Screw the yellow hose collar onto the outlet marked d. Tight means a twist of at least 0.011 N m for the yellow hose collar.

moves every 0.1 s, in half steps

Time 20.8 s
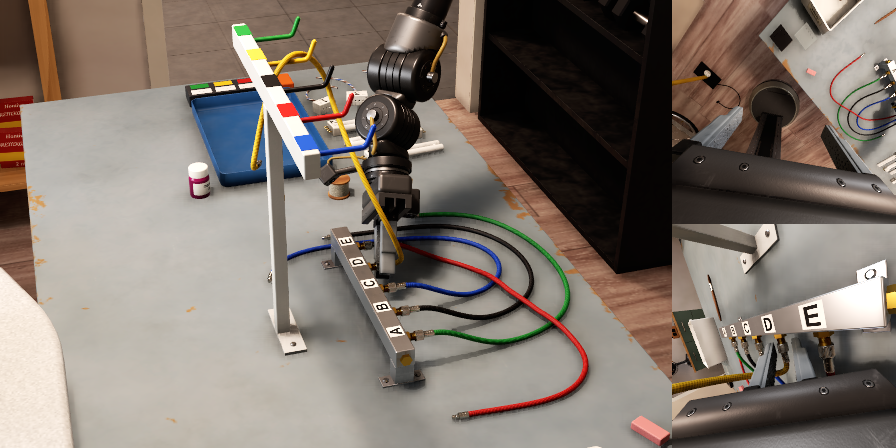C532 R513721567494575434481564574022e546619641 L618629488500600500423500564110e675527474

R501504508578500521500
R503502510586498522500
R501502510586498520500e464544424
R495500509582498522500e457556393
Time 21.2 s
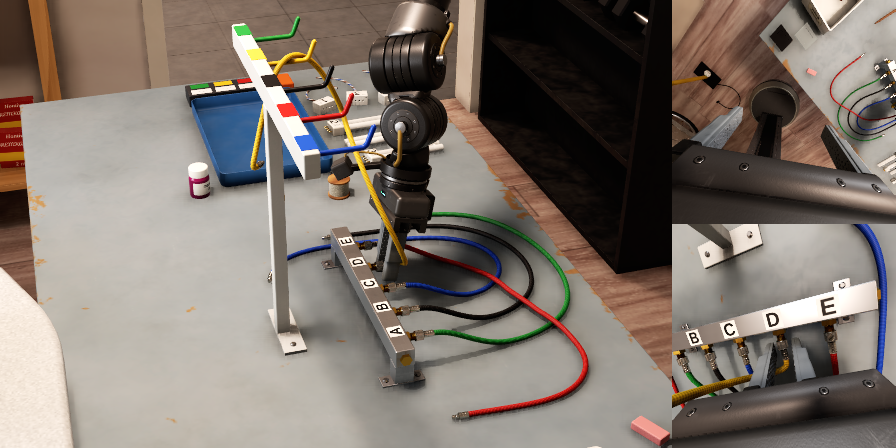C532 R514722569481597485475510596022e541621633 L619629488500600500423500564110e675527474

R493496505560500517500e465548402
R495496503539500512500
R499498504
hold
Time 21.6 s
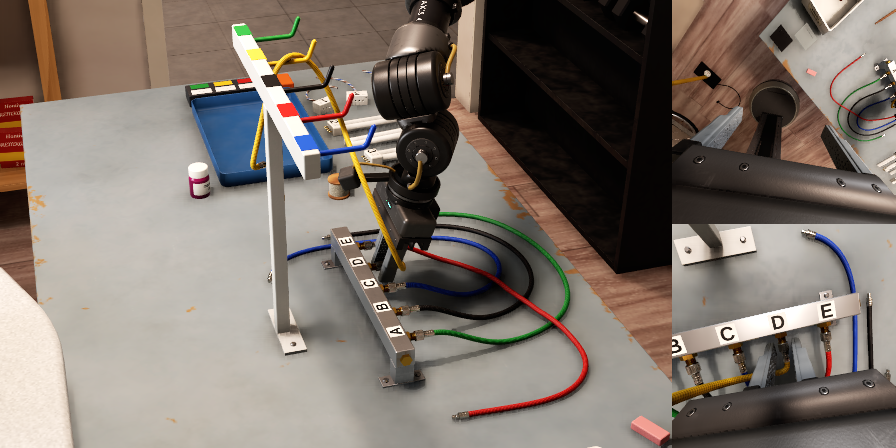C532 R513721570474596508474485596022e537627619 L618630488500600500423500564110e675527474

hold
R502502500502500500500
hold
R500500498
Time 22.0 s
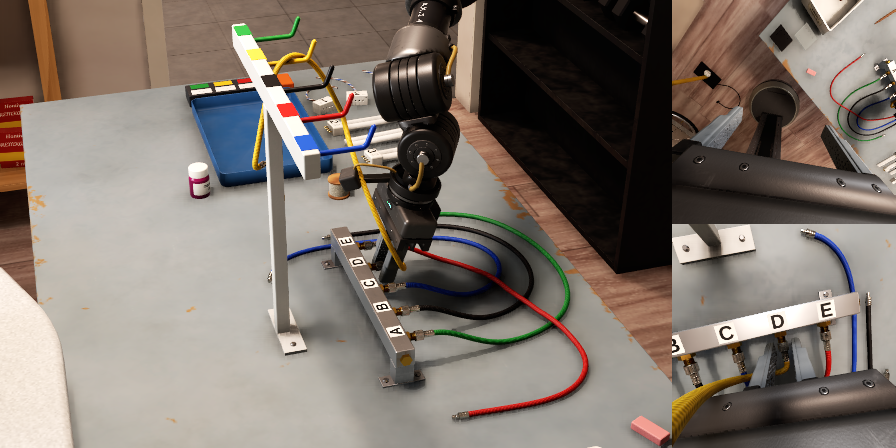C532 R513721570474596509474484595022e537628618 L618630488500600500423500564110e675527474

hold
hold
hold
hold
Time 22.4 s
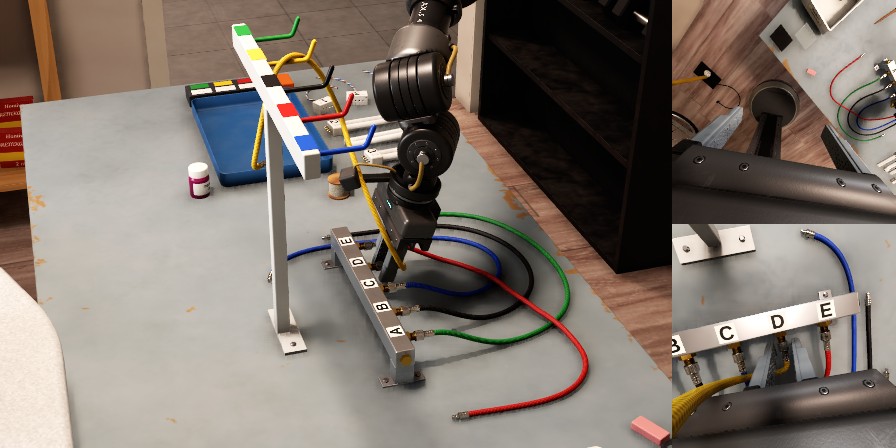C532 R513721570474596509474484595022e536628618 L618629488500600500423500564110e675527474

hold
hold
R500500500500500500487
hold
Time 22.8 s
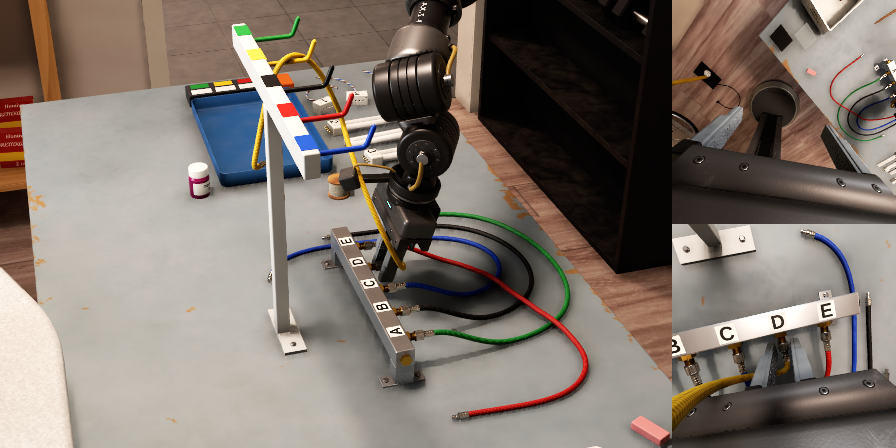C532 R513721570474596509474484595013e536628618 L618630488500600500423500564110e675527474

hold
R502500498
R502500498488500496500
R505502495467500489500
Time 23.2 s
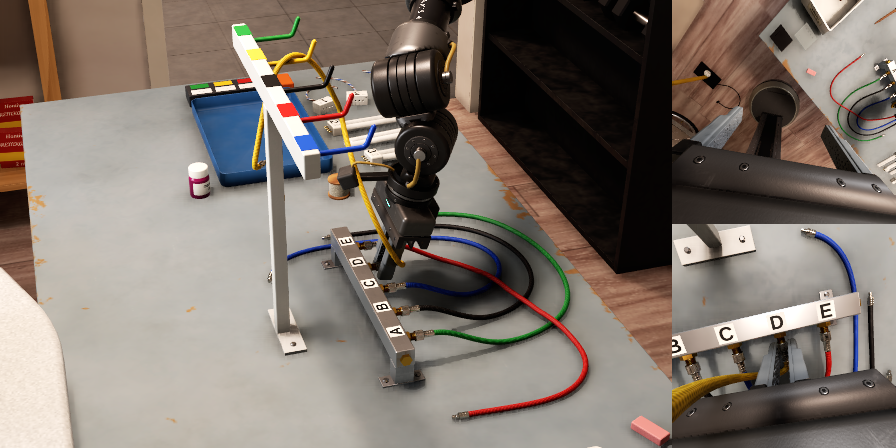C532 R513721570476597503474490596012e537627620 L618630488500600500423500564110e675527474

R505502493446502484500
R505502491430500480500
R505500491426500479500
R505496491426500479500
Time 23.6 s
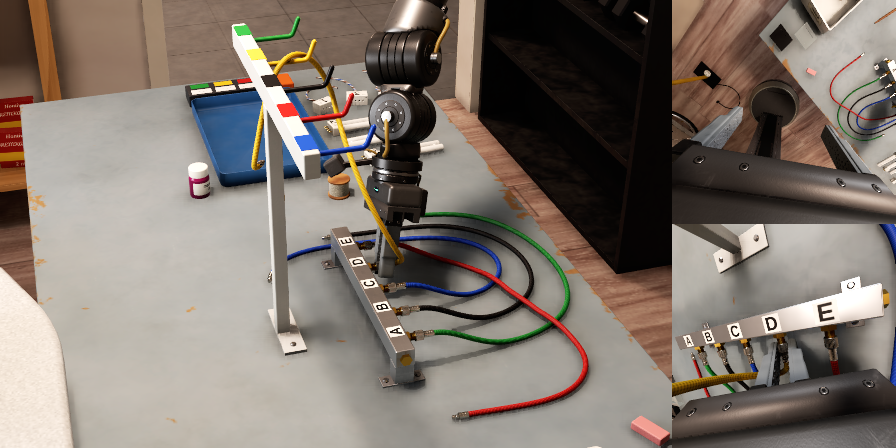C532 R513721568489589456476540588012e543618637 L619629489500600500423500564110e675527474

R503494490430500482500
R503494492437500485500
R503494494455500488510
R503496496477500493500
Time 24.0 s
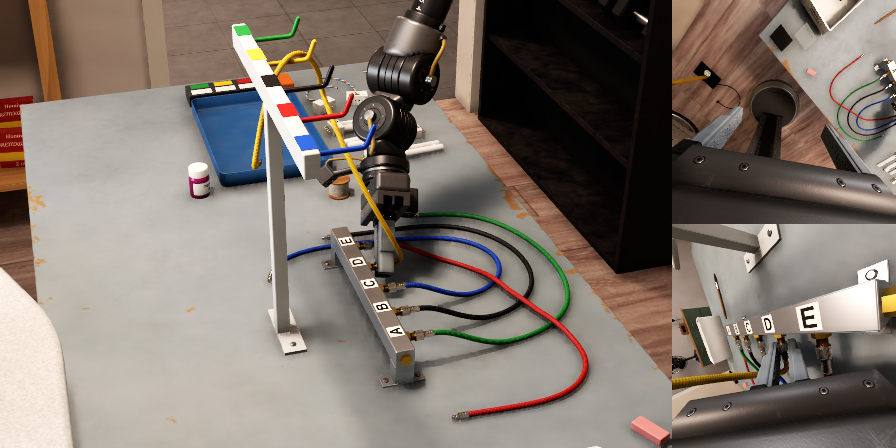C532 R513720567497566425482573566012e546620641 L618630488500600500423500564110e675527474

hold
hold
R500502500516502504500
R498506502545502512500
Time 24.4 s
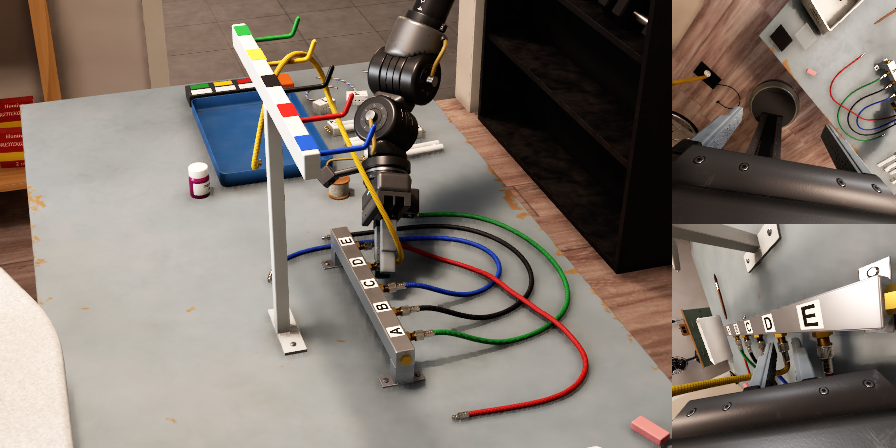C532 R513721567495570429482569570022e546620640 L618629488500600500423500564110e675527474

R499506506570500518500
R501504510582498522500
R500502512586498522500
R498500512586500522500e462552412
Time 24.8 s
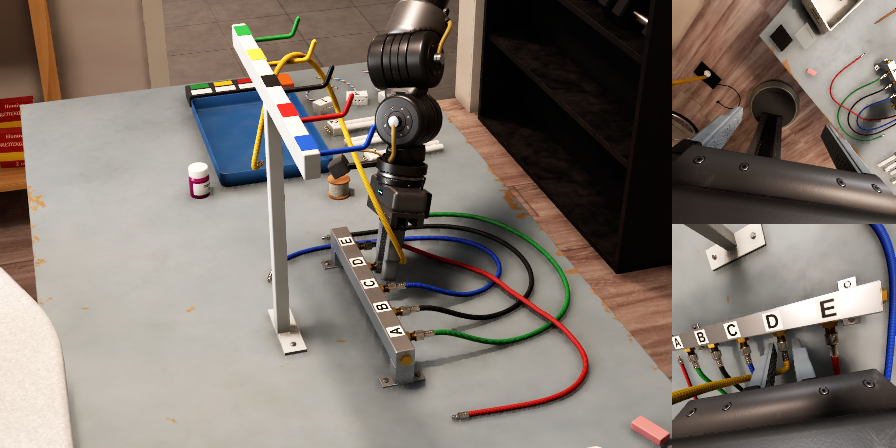C532 R514722569483596477475518595022e543619636 L619629488500600500423500564110e675527474

R495498509574500521500e461556393
R495496503552498515500
R497498504529500508488
hold
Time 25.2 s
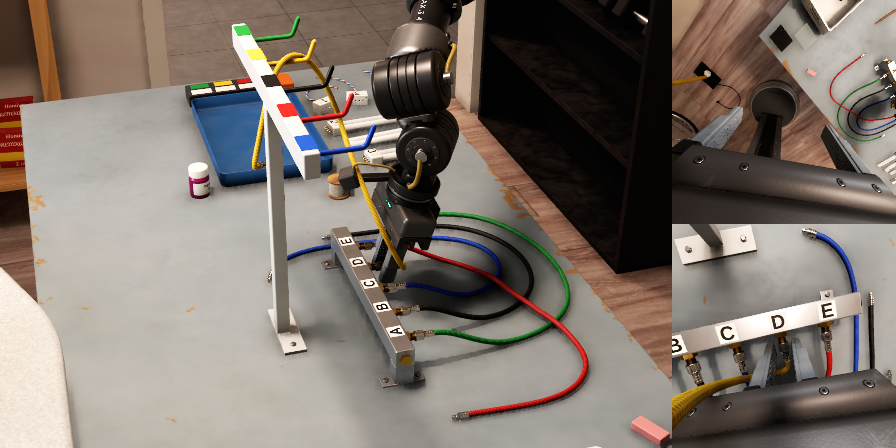C532 R513721570474596508474486596018e537627620 L618630488500600500423500564110e675527474

hold
hold
R504502499490500497500
R505502495469500490497
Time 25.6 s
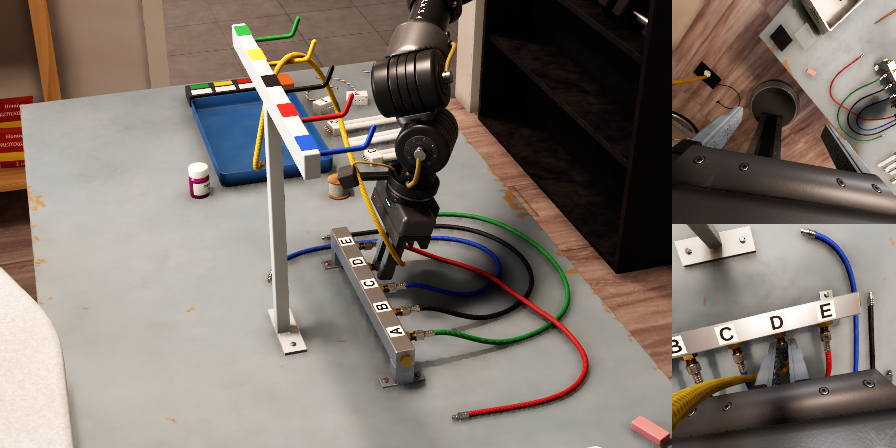C532 R513721570475597503475490596012e537627620 L618630488500600500423500564110e675527474

R505502493446500484500
R507502491430500480500
R505500491426500479500
R505498491426500479500
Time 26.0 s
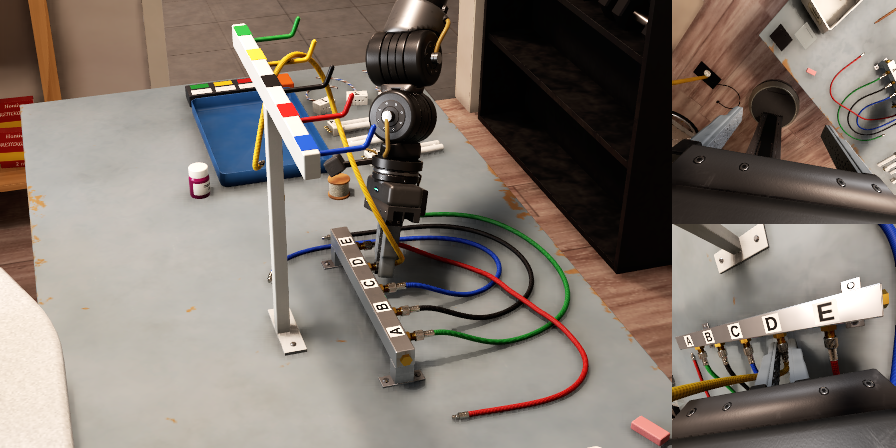C532 R513721568488589456476540588012e544618637 L619629489500600500423500564110e675527474

R503494490430500480500
R503494492438500483500
R503494494455500488510
R503496496477500495500
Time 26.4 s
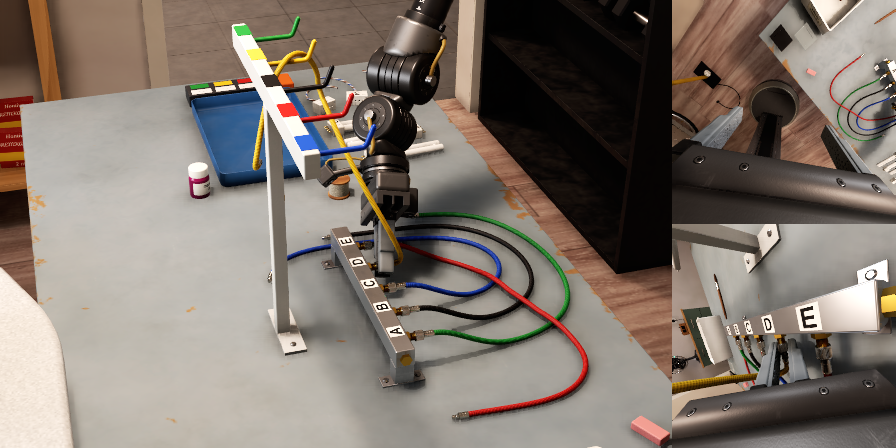C532 R513720567497566425482573566019e546620641 L618630488500600500423500564110e675527474

hold
hold
R500502500516502504500
R498504502545502510500
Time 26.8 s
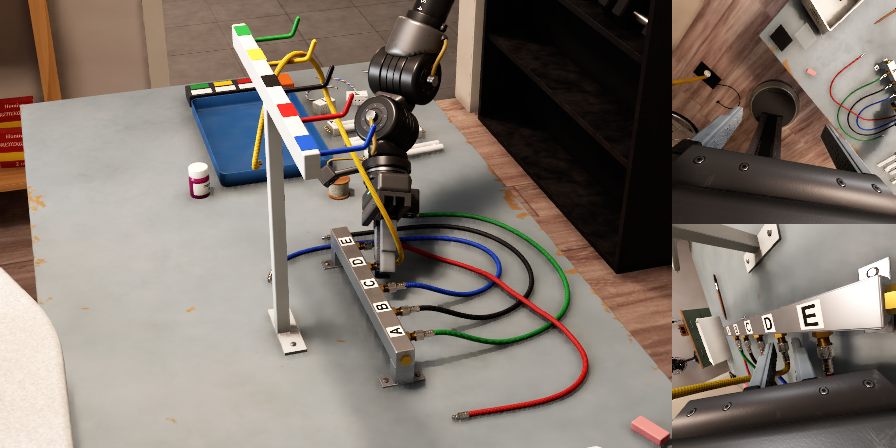C532 R514721567495571429482569570022e546620641 L618630488500600500423500564110e675527474

R499506506568500518500
R501504510582498522500
R503502510586498522500
R498500512588500523500e460552410
